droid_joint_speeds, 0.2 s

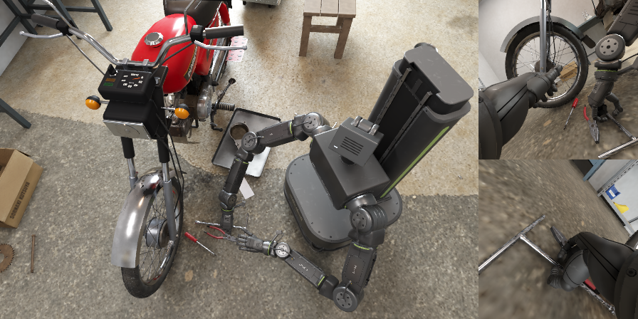R joints 56 26 -93 64 93 -28 -39, 537 -75 4, 0 -1 -100, 44 90 0, 10, tips 14 23 91, 15 55 92, 5 37 62, -8 34 56, -18 33 50. L joints 31 45 -71 108 -38 -24 100, 496 45 151, 45 -48 -76, -71 32 -62, 0, tips 54 -81 67, 19 -68 88, 4 -71 93, -11 -66 89, -27 -57 76. Torso joints 37. Base. Camera 525 388 1551, -9 -47 -88, -94 32 -7

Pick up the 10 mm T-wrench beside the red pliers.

[-0.05, -0.04, 0.04, -0.09, 0.04, 0.00, -0.10, 0.88, 0.000, 0.000, 0.000, 0.000, 0.000, 0.000, 0.000, 0.000, 0.000, 0.000, 0.000, 0.000, 0.000, 0.000, 0.000, 0.00, 0.00, 0.00, 0.00, 0.00, 0.00, 0.00, 1.00, 0.000, 0.000, 0.000, 0.000, 0.000, 0.000, 0.000, 0.000, 0.000, 0.000, 0.000, 0.000, 0.000, 0.000, 0.000, 0.000, 0.000, 0.000, 0.00]
